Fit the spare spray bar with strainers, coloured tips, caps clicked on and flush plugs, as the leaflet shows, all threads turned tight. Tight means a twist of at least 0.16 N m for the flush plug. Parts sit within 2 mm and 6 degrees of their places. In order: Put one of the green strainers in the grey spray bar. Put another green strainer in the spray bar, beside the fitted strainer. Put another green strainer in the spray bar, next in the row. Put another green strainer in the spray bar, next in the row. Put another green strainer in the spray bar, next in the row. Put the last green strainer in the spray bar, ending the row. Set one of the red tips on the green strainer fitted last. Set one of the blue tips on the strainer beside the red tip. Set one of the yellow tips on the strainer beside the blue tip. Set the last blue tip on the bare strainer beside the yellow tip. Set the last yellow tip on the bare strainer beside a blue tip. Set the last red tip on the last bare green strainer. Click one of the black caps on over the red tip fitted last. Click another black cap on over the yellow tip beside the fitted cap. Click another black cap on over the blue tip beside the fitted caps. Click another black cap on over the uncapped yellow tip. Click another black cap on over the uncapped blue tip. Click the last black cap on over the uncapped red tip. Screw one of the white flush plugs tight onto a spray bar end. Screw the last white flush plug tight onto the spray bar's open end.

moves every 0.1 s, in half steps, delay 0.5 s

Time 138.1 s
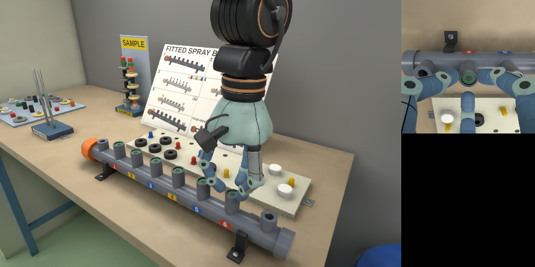C526 R515561330500600498459502591025t500479647i518510646m482510647e463438297

R472528589502520500500t500501500i499499500m501500499
R470530589502520500500t500499500m502500499
R470530589502520500500t500502499i496497498m505498498
R472530587502520500500t500500501i499500500m500500501
R473528583502518500500t500503499i497498499m502498499
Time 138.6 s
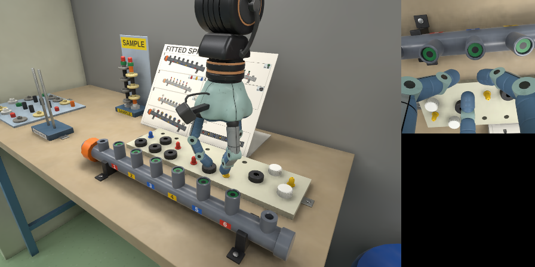C526 R509561349500600498471502596024t500480646i518510646m482510647e461441305

R475524575502518500500i498499499m502499499
R479520560502520498500t500499501i501501501m499501501
R488514539502518498500t500498501
R494506519502510500500
R499502506
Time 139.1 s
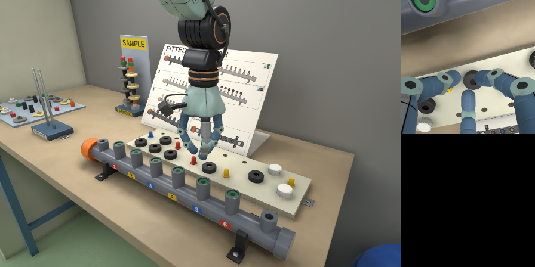C526 R502569372500600499489501599020t500482646i515509646m485509646e462451319

R500500500502500500500m499500500
hold
hold
R500516500
R498534500
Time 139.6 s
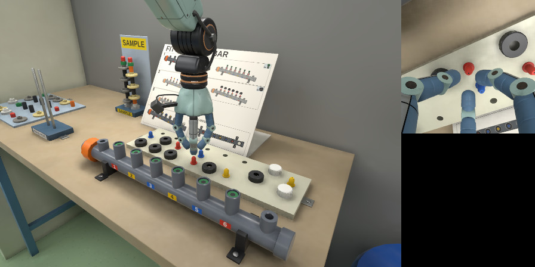C526 R498572382500600499501501600021t500481647i516509647m484509647e461456325

R498536500
R500528498
R500516498
R500506500
hold
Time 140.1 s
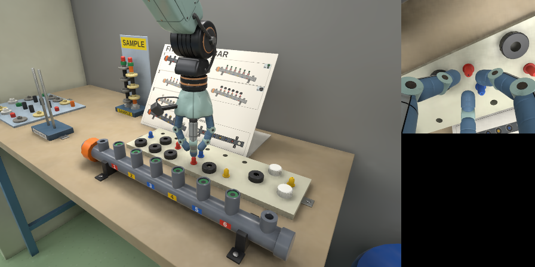C526 R498576382500600500501500600022t500481646i516510647m484509647e462458326

Rt500505500i496497500m505497500
hold
Rt500505500i495497500m505497500
Rt500505500i495497500m505497500
Rt500505500i495497500m505497500
Rt500501500i498499499m502499499
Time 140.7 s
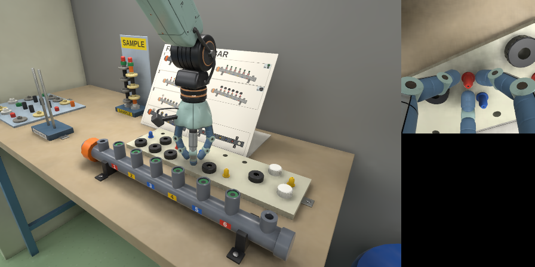C526 R498579382500600500501500600022t500481646i516510647m484509647e462460327

Rt500503498i494497496m506497496
Rt500504497m507496495
Rm506497496
Rm505497497
hold
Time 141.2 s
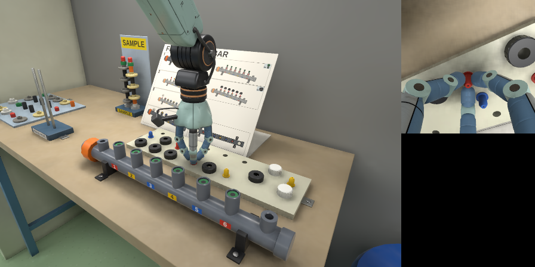C526 R498579382500600500501500600009t500488647i511506648m489506648e462460327

hold
R500482498
R503464492500498500500
R511454469500490500500
R521452442500484500500
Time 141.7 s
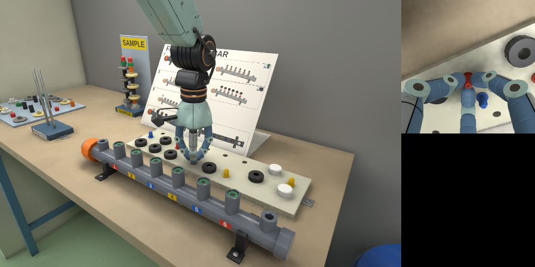C526 R498579382500600500501500600008t500488646i510506646m490506646e462460327

R527454421500482500500
R530456411500482502500
R530460409500482502500
R530460409498480500500
R530460407498480500500
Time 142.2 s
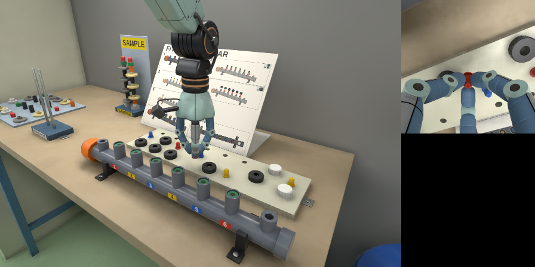C526 R500571375500600500495500600008t500488646i510506646m490506646e461452321

R532462407498482500500
R530470411498482500500
R529478417498482500500
R522488436500482500500
R516496454500482500500
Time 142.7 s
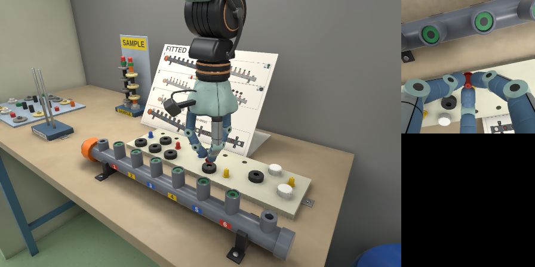C526 R508559350500600501477499597008t500488646i510506646m490506646e460440305

R508500475
R503502492
hold
R500500502498500500500
hold
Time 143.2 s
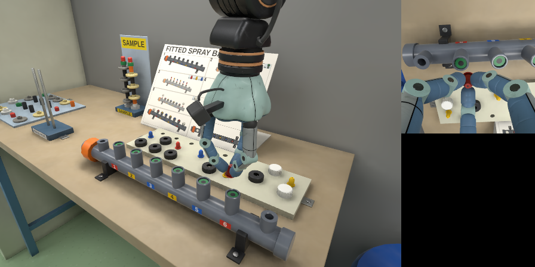C526 R515554331500600501460499592008t500488646i510506646m490506646e459435294

R500500500
R500502500
R500512502494500499500
R500522504490500499500
R500526504
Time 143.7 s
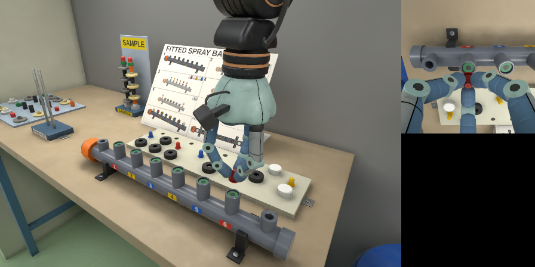C526 R515554330500600500459500591008t500488646i510506646m490506646e460435294

R500522500i495497497m504496498
R500518498
R500514500
R500510500
R500506500t500503498i496498498m504498498
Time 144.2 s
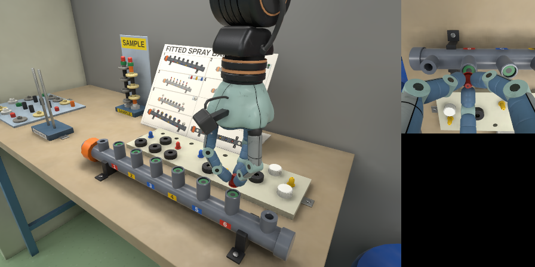C526 R516558330500600495459504591008t500488646i510506646m490506646e462438297

Rt500501499i499499499m501499499
Rt500499500i501501500m499501500
Rt500497500i503502500m497502500
Rt500496500i504502500m496502500
R500500500498500500500
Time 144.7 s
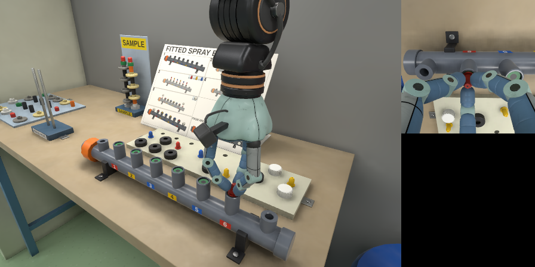C526 R516562330500600495459504591008t500487646i510506646m490505647e463439298

Ri502501500m497502500
Ri501501500
hold
hold
R500478502
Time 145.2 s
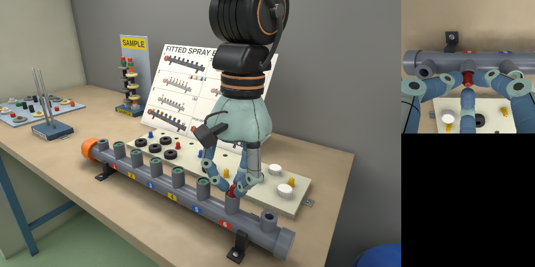C526 R516562330500600495459505591017t500483646i514508646m486508647e463439298

R497460512
R488472545502500500500
R483498582t500499500i501501500
R481518602
R479528602502500500500
R477532601504500500500
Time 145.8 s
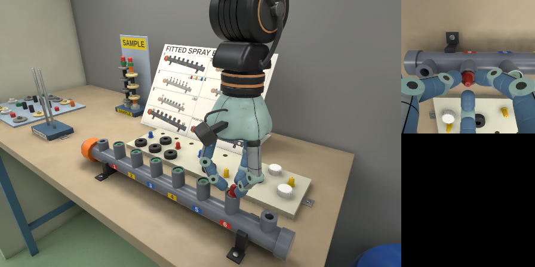C526 R516558330500600495459505591019t500483646i515508646m484509647e462438297

R479532600t500499500m499501500
R479534604504498500500
R479534602
R479532598504500502500
R480528592506500501500
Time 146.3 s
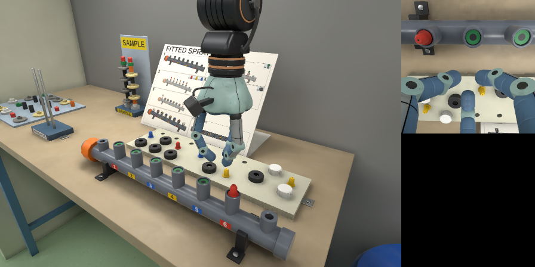C526 R511560353500600496459504591021t500482646i516509646m484509647e463445310

R485524574
R490516549504500500500
R494508525
hold
hold
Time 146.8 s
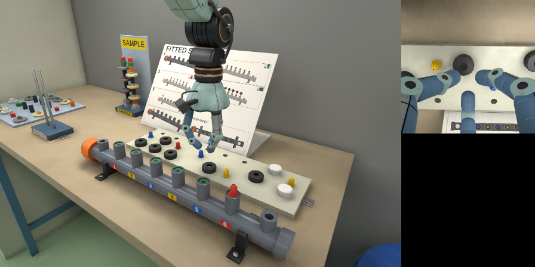C526 R505569381500600498459502591022t500481646i516509646m483510647e464459325

R502500500
R502504500
R500518500
R500532500
R500534500
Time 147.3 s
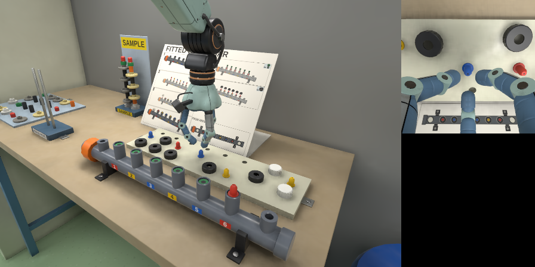C526 R503572390500600500459500591022t500481646i516509646m483510647e463463329

R500528500
R500516500
hold
hold
Rt500504500i496498500m504497500
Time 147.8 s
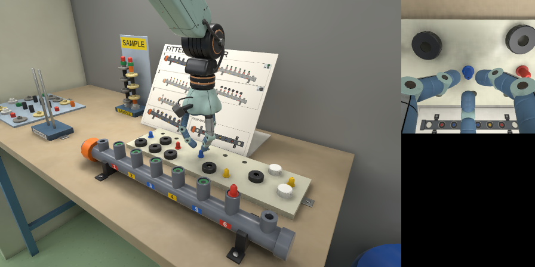C526 R503577390500600500459500591022t500481646i516509646m483510647e464465330

hold
Rt500504500i496498500m505497500
Rt500504500i496497500m505498500
Rt500504500i496498500m505498500
Rt500504500i496497500m505497500
Rt500501500i498499499m503498499
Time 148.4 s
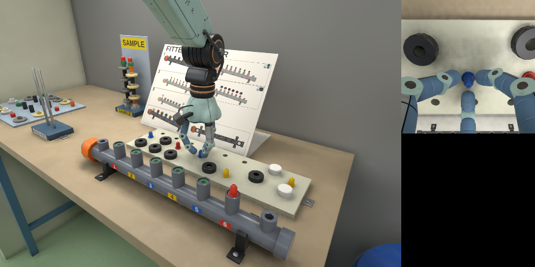C526 R503579390500600500459500591018t500483646i515509646m485509647e465466331

Rt500503498i494497496m506496496
hold
Rt500504498
Ri495498498m505498497
hold
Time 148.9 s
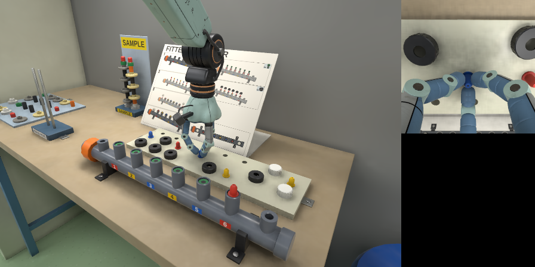C526 R503579390500600500459500591009t500487647i511506647m490506648e465466331

Rm505497497
R500498500
R500484500
R499468494
R499456470
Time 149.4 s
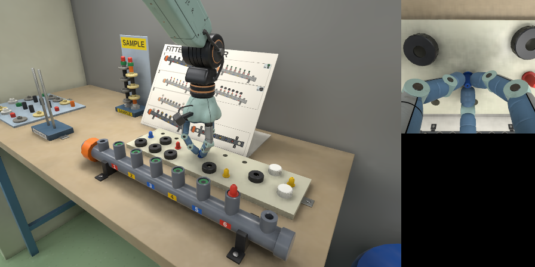C526 R503579390500600500459500591008t500487646i510506646m490506647e465466331

R501450442
R501452422
R502456413
R502458409
R502458407
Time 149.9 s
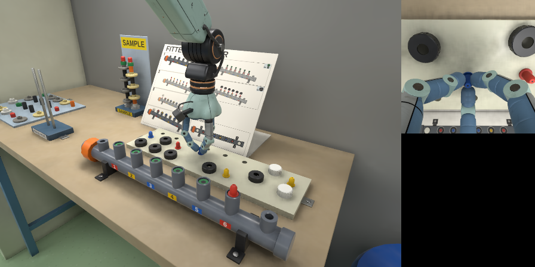C526 R503575389500600500459500591008t500487646i510506646m490506646e464462328

R501460405
R502462407
R500468410
R500478416
R502488432
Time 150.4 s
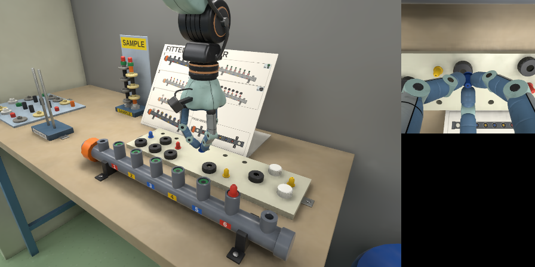C526 R503562367500600501459499591008t500487646i510506646m490506646e460445312

R502496452
R500500476
hold
hold
hold
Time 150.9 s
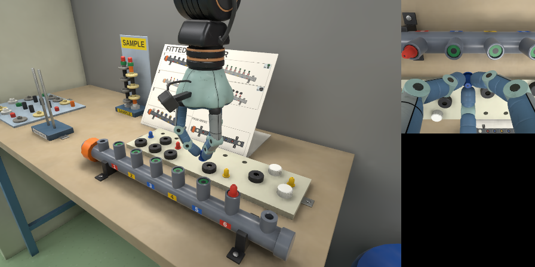C526 R503554343500600501459499591008t500487646i510506646m490506646e455435298

R502514502492500503500
R502526502486500503500
R500528504490500503500
R498520502
R500516498t500504498i495497497m504497498
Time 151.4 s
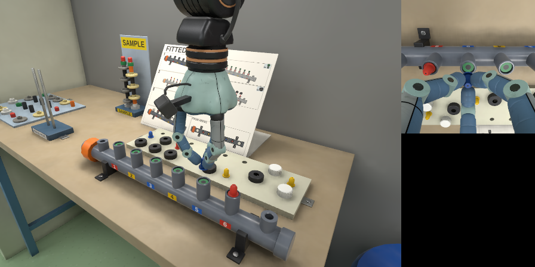C526 R503554339500600500459500591008t500487646i510506646m490506646e454434297

R500514498
R500510500
R500506502t500503498i496498498m503498498
R500504500t500501499i499499499m501499499
R500502500t500499500i501501500m499501500
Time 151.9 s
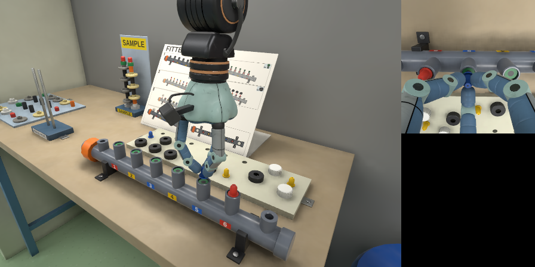C526 R503560339498600493459505591008t500487646i510506646m490506646e458438301

Rt500497500i503502500m497502500
Rt500495500i504502500m496502500
Rt500496500
Rm497502500
Ri501501500m498501500
